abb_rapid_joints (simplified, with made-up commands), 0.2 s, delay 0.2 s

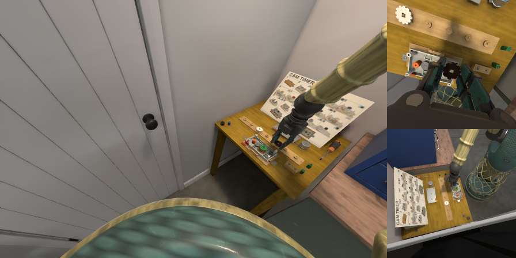R joints 151 9 -9 122 -8 -28 44, 604 -342 904, 0 -1 -100, -75 -66 1, 35. Torso joints 564. Camera 130 14 1413, 69 12 -72, 17 -98 0
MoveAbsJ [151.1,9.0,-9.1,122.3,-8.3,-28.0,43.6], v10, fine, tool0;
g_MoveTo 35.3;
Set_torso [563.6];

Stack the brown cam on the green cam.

MoveAbsJ [150.3,5.8,-5.1,122.8,-5.6,-27.4,46.1], v100, fine, tool0;
g_MoveTo 29.7;
